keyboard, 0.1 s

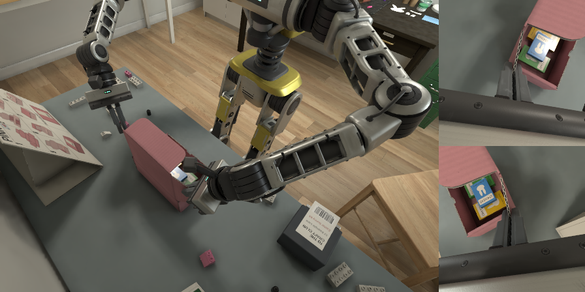R -254 531 469, 31 76 -57, -87 -1 -49, 2. L -49 531 276, -58 76 28, 44 1 90, 2. Base. Camera 699, 4 79 62, 100 -5 0

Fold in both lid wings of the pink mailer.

R> d3 w1 e4 x2 L> d1 w3 q4 x2
